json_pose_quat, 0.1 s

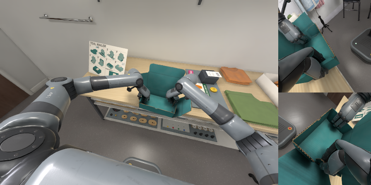R 567 -130 840, 2 -35 -94, 12 93 -35, 0, tips 17 32 122, 23 46 122, 6 46 120, -12 43 118. L 537 100 835, 0 23 -97, 3 97 23, 4, tips 17 -39 122, 25 -59 123, 6 -62 121, -14 -62 119. Base. Camera 122 19 1409, 64 16 -76, 24 -97 0
{"right": {"position": [0.567, -0.130, 0.840], "rotation": [0.020, 0.056, 0.982, -0.178], "gripper": 0.000, "thumb": [0.017, 0.032, 0.122], "index": [0.023, 0.046, 0.122], "middle": [0.006, 0.046, 0.120], "ring": [-0.012, 0.043, 0.118]}, "left": {"position": [0.537, 0.100, 0.835], "rotation": [0.000, 0.015, 0.993, 0.117], "gripper": 0.004, "thumb": [0.017, -0.039, 0.122], "index": [0.025, -0.059, 0.123], "middle": [0.006, -0.062, 0.121], "ring": [-0.014, -0.062, 0.119]}, "base": [0.000, 0.000, 0.000]}

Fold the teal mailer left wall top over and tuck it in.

{"right": {"position": [0.565, -0.129, 0.833], "rotation": [0.010, 0.050, 0.981, -0.187], "thumb": [0.018, 0.067, 0.106], "index": [0.022, 0.028, 0.112], "middle": [0.006, 0.038, 0.115], "ring": [-0.012, 0.042, 0.118]}, "left": {"position": [0.538, 0.098, 0.828], "rotation": [-0.002, 0.015, 0.981, 0.193], "gripper": 0.000, "thumb": [0.024, -0.074, 0.103], "index": [0.023, -0.039, 0.115], "middle": [0.006, -0.061, 0.120], "ring": [-0.014, -0.058, 0.119]}}
